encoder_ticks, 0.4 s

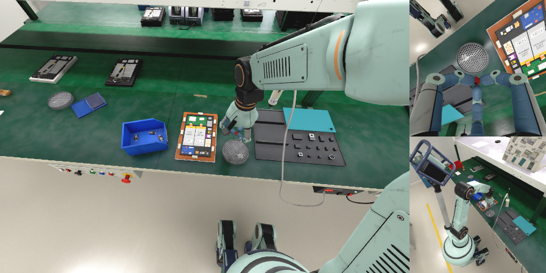R joints -19 8 112 -5 49 -6, 384 131 138, 0 0 -100, 88 47 -1, 12, tips 0 -14 132, 12 6 133, -13 6 132. Torso joints 160. Base. Head 5 58. Camera 50 216 636, 53 5 -85, 9 -100 0
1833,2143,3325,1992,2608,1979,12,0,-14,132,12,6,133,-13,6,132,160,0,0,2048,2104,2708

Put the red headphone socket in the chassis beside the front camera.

1780,2328,3150,1984,2594,2173,0,0,-11,130,9,4,131,-9,4,130,160,0,0,2048,2104,2707
